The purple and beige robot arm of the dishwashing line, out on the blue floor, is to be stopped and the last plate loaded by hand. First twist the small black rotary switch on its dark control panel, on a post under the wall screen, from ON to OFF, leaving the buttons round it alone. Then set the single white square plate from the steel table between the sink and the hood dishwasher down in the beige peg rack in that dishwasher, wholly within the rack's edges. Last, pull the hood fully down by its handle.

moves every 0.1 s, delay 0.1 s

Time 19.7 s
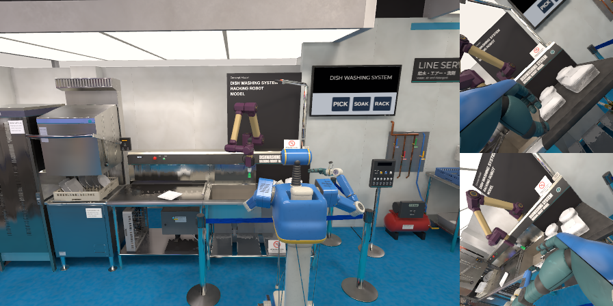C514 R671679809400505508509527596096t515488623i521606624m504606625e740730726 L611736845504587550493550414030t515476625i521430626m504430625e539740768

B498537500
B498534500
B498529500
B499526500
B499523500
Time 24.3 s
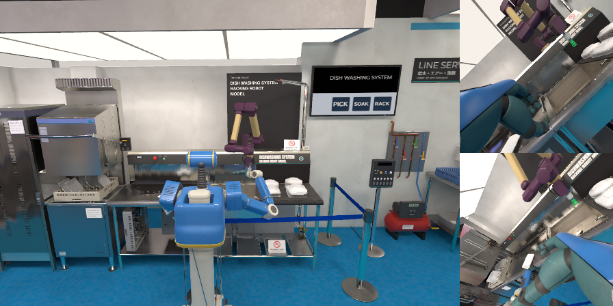C514 R502679798400505508509527596096t515488623i521606624m504606625e573729715 L442736834504587550494550414030t515476625i521430626m504430625e372740756

B495567501
B495564500
B495561500
B496559500
B496555501
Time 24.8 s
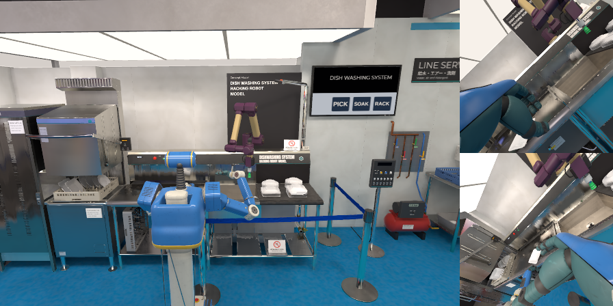C514 R467679795400505507508527596096t515488623i521606624m504606625e537730713 L407736831504587550494550414030t515476625i521430626m504430625e336740753

B497551501
B497546500
B497542500
B497537500
B498532500
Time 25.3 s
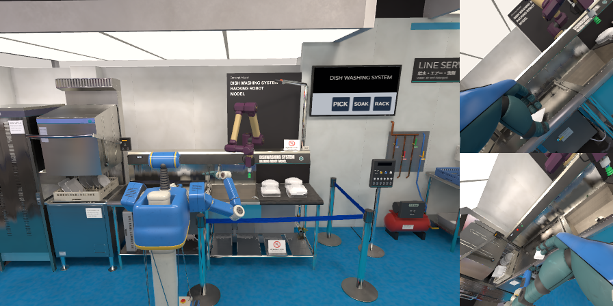C514 R440679794400505507508527596096t515488623i521606624m504606625e510730711 L381736829504587550494550414030t515476625i521430626m504430625e309740751

B498527501
B498522501
B499516500
B500511500
hold
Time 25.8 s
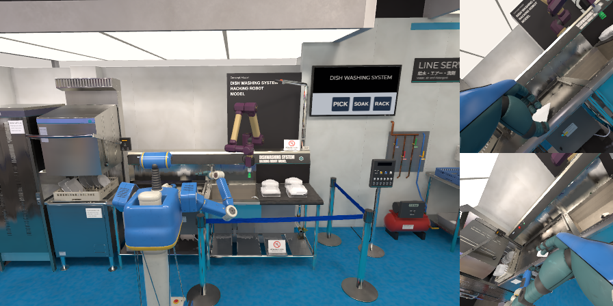C514 R428679793400505507508527596096t515488623i521606624m504606625e496730710 L368736828504586550494550414030t515476625i521430626m504430625e295740750

B501503499
B503508496
B506516493
B510524490
B513531488
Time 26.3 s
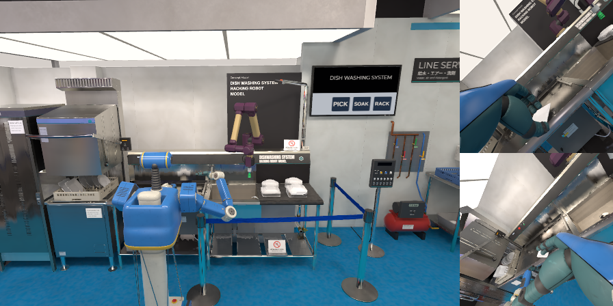C514 R428679793400504509509527596096t515488623i521606624m504606625e492730710 L368736829504586550492550414030t515476625i521430626m504430625e292740752

B516538485
B518544482
B520549480
B523553478
B525557476
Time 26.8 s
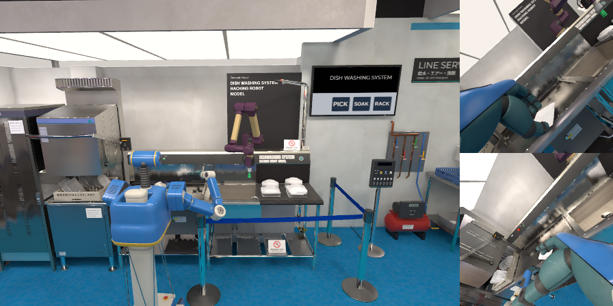C514 R410679799401505515516527595096t515488623i521606624m504606625e473729712 L353736839507586550487550414030t515476625i521430626m504430625e275740765

B527561475
B527563475
B528566473
B528564473
B528565473
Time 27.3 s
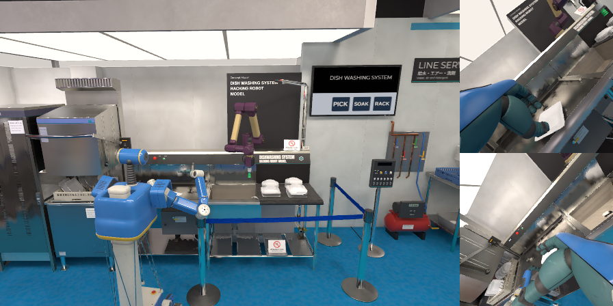C514 R389679811403505524525527593096t515488623i521606624m504606625e444729717 L336736856512587549479550416030t515476625i521430626m504430625e252740789

B528565474
B527562475
B526559475
B524555477
B522551479
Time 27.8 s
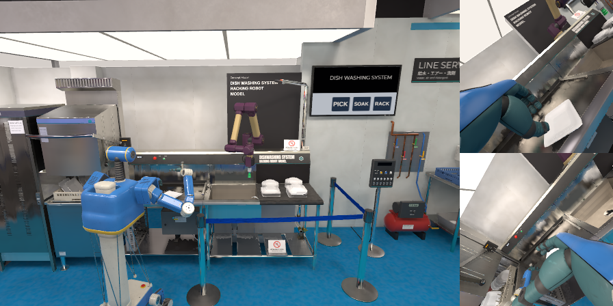C514 R369679823406505534534527590096t515488623i521606624m504606625e414730725 L321736873517587547471550418030t515476625i521430626m504430625e231740816

B519546481
B516540484
B514533487
B511526489
B508520492
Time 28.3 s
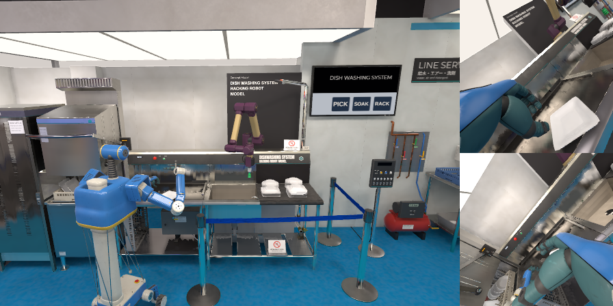C514 R356679833408505539539527588096t515488623i521606624m504606625e395730732 L311736886520587546466550420030t515476625i521430626m504430625e217740835

B505512495
hold
hold
L503501498501500500500
L504519503505501498500
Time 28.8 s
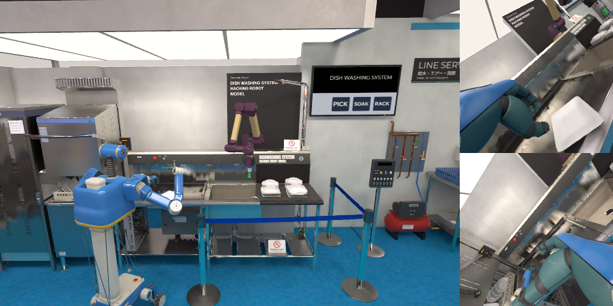C514 R355679834409505540540527587096t515488623i521606624m504606625e390730734 L310736888521586546465550421030t515476625i521430626m504430625e215740840

L504540510509502496500
L503551514511502494500
L503550514511502494500e492520480
L504551512511503494500e496518481
L506550511511503494500e503517480
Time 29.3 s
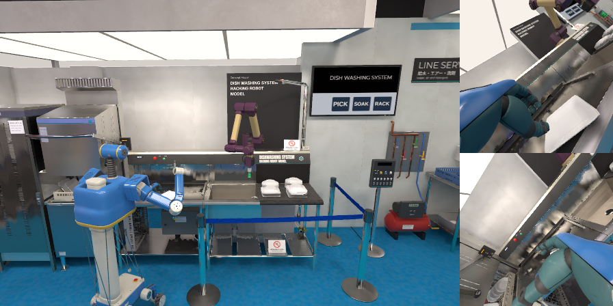C514 R355679834409505540540527587096t515488623i521606624m504606625e390730734 L313758894528576559467565432030t515476625i521430626m504430625e210748832

L507548512511502494500e510516481
L507543514510502495500
L509533517507502497500
L510521520505502498500
L510510521
